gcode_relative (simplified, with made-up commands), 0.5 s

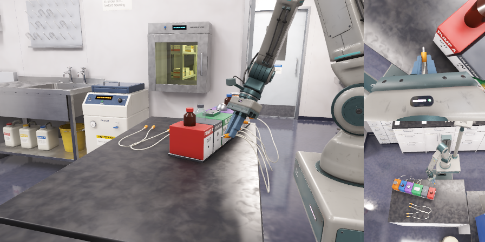R 366 -165 961, 38 30 -87, 63 -77 1, 12. Base. Camera 319 667 1203, 24 -94 -24, -97 -25 1

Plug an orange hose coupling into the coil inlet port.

G91 G1 X-37.8 Y-108.4 Z5.8 A-0.2 B0.7 C-13.2 S0.4
